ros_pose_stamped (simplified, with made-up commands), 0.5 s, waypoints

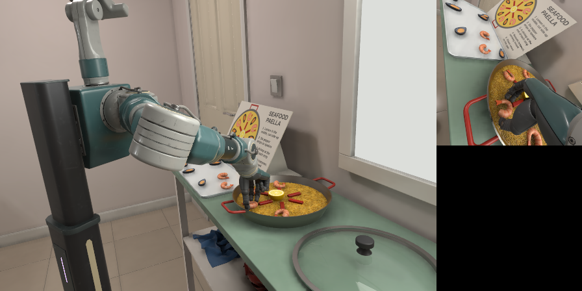R 277 -367 45, 0 1 -100, 98 22 0, 43, tips 15 15 124, 24 73 126, 6 74 125, -10 41 60, -21 41 54. Base. Camera -451 -848 475, 75 61 -27, 61 -79 -7
pose: {position: {x: 0.2770, y: -0.3673, z: 0.0455}, orientation: {x: -0.625, y: -0.781, z: -0.004, w: 0.003}}
gripper: {position: 0.0429}
thumb: {thumb_x: 0.0148, thumb_y: 0.0154, thumb_z: 0.1243}
index: {index_x: 0.0242, index_y: 0.0729, index_z: 0.1256}
middle: {middle_x: 0.0063, middle_y: 0.0737, middle_z: 0.1254}
ring: {ring_x: -0.0102, ring_y: 0.0412, ring_z: 0.0596}
little: {little_x: -0.0213, little_y: 0.0406, little_z: 0.0537}
base: {forward: 0.0000, left: 0.0000, turn_left: 0.000}

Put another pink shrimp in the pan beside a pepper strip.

pose: {position: {x: 0.3111, y: -0.3195, z: 0.0802}, orientation: {x: -0.539, y: -0.842, z: -0.005, w: 0.002}}
gripper: {position: 0.0444}
thumb: {thumb_x: 0.0148, thumb_y: 0.0165, thumb_z: 0.1243}
index: {index_x: 0.0242, index_y: 0.0767, index_z: 0.1257}
middle: {middle_x: 0.0063, middle_y: 0.0762, middle_z: 0.1254}
ring: {ring_x: -0.0102, ring_y: 0.0411, ring_z: 0.0635}
little: {little_x: -0.0213, little_y: 0.0406, little_z: 0.0557}
base: {forward: 0.0000, left: 0.0001, turn_left: 0.000}
